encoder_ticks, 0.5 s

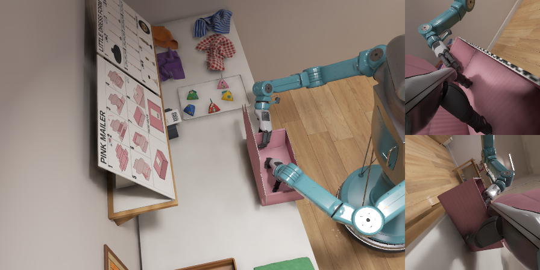R joints 61 28 -30 82 84 -75 -74, 626 -131 806, 35 24 -90, -9 97 23, 22, tips 16 39 123, 21 77 125, 4 76 124. L joints 86 28 -73 83 86 -56 -47, 615 45 794, 28 -2 -96, 0 100 -2, 96, tips 13 11 123, 19 -101 125, 4 -102 125. Torso joints 158. Base. Camera 821 822 2213, 3 -59 -80, -98 12 -12
2747,2365,1708,2985,2998,1200,1205,22,16,39,123,21,77,125,4,76,124,3031,2362,1214,2990,3031,1406,1511,96,13,11,123,19,-101,125,4,-102,125,158,0,0,2048

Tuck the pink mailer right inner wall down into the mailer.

2750,2363,1707,2983,2998,1199,1206,1,20,73,104,21,53,119,4,64,121,3021,2361,1211,2978,3036,1408,1494,82,15,8,124,21,-101,125,4,-101,125,158,0,0,2048
